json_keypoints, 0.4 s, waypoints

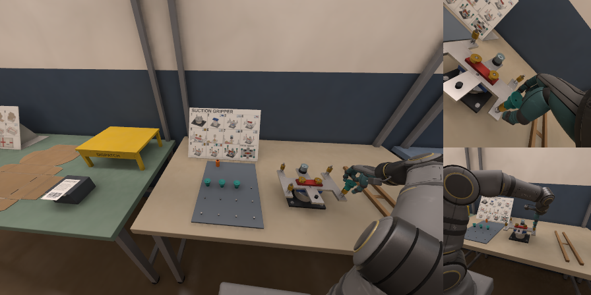R 438 -256 147, 4 6 -100, 100 2 4, 26, tips 13 13 104, 13 66 105, 6 37 62. Base. Camera 27 167 562, 82 9 -57, 11 -99 0
{"arm": {"points": [433.2, -263.1, 266.8, 415.3, -256.8, 146.1, 461.0, -255.9, 148.0], "thumb": [12.7, 12.8, 104.4], "index": [12.9, 65.6, 105.0], "middle": [5.6, 36.8, 61.7]}, "base": [0.0, 0.0, 0.000]}

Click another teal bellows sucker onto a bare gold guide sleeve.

{"arm": {"points": [442.7, -213.4, 311.5, 424.2, -207.2, 190.8, 471.2, -206.2, 192.8], "thumb": [12.8, 12.6, 104.4], "index": [12.9, 66.6, 105.0], "middle": [5.6, 36.7, 61.0]}}
